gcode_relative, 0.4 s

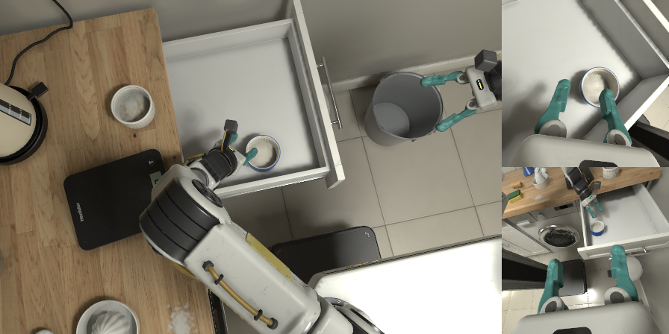R 408 -112 1109, -3 83 -56, 100 5 2, 72. L 461 238 864, 43 -52 -74, -76 -64 1, 44. Camera 221 272 1842, 19 -4 -98, -20 -98 0

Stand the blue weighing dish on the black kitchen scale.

T1 G91 G1 X-0.1 Y-0.3 Z0.0
T2 G91 G1 X1.2 Y-1.6 Z-5.1 A0.0 B-0.3 C-0.6 S40.3
